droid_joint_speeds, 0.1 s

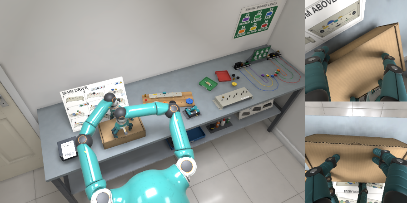R joints 140 45 -78 95 104 -93 -14, 501 5 100, 13 0 -99, -8 100 -1, 80, tips 0 -49 145, 12 48 147, -12 48 146. L joints 133 36 -75 57 -73 90 -70, 620 -25 83, -2 -23 -97, -54 -82 20, 126, tips 0 73 147, 12 -73 146, -12 -74 147. Torso joints 297. Base. Camera -315 150 1345, 60 -26 -76, -39 -92 1

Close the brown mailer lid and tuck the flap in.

[0.00, 0.01, 0.00, 0.02, 0.00, 0.00, 0.01, 0.37, 0.000, 0.000, 0.000, 0.000, 0.000, 0.000, 0.000, 0.000, 0.000, 0.00, 0.00, 0.00, 0.01, 0.00, 0.00, 0.01, 0.00, 0.000, 0.021, -0.010, 0.000, 0.000, 0.000, 0.000, 0.000, 0.000, 0.000, 0.000, 0.000, 0.00]
